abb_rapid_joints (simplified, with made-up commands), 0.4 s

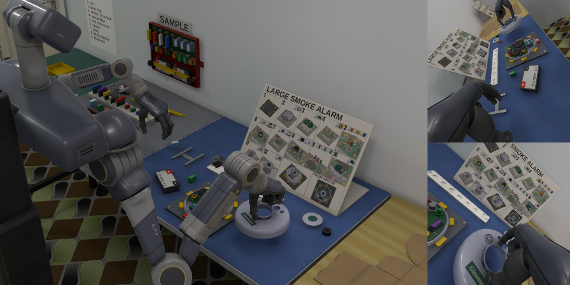R joints 87 39 -57 113 49 -90 -8, 419 -388 102, 2 0 -100, 100 5 2, 35, tips 15 12 124, 16 79 125, 7 45 63, -10 42 56, -22 42 51. L joints 50 69 -77 96 88 -72 -30, 478 121 112, 0 0 -100, -35 94 0, 60, tips 15 -9 124, 24 -84 126, 6 -85 126, -10 -40 66, -21 -39 59. Torso joints 551. Base. Camera -545 -1124 1070, 61 59 -53, 69 -73 -1
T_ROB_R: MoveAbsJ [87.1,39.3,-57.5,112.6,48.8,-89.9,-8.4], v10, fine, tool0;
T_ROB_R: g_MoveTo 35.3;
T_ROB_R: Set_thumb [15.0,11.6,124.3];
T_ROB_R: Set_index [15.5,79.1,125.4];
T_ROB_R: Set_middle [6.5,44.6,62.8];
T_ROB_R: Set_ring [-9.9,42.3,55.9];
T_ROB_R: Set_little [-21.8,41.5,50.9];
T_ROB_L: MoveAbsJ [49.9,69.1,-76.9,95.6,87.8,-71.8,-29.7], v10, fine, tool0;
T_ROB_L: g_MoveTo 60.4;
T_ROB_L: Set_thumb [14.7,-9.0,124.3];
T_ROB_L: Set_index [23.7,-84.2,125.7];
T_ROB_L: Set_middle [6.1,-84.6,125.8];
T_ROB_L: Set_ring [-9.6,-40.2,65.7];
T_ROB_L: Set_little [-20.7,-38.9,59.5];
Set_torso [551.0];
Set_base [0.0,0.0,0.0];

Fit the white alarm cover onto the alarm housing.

T_ROB_R: MoveAbsJ [81.6,37.4,-62.3,121.6,46.4,-93.1,-1.1], v300, fine, tool0;
T_ROB_R: g_MoveTo 19.7;
T_ROB_R: Set_thumb [16.1,29.8,121.5];
T_ROB_R: Set_index [17.1,61.3,122.4];
T_ROB_R: Set_middle [6.5,44.1,63.5];
T_ROB_R: Set_ring [-10.4,41.8,56.5];
T_ROB_R: Set_little [-21.0,40.8,51.5];
T_ROB_L: g_MoveTo 60.1;
T_ROB_L: Set_thumb [15.0,-9.6,124.0];
T_ROB_L: Set_index [23.7,-84.4,125.7];
T_ROB_L: Set_middle [6.1,-84.7,125.8];
T_ROB_L: Set_little [-20.4,-38.9,59.6];
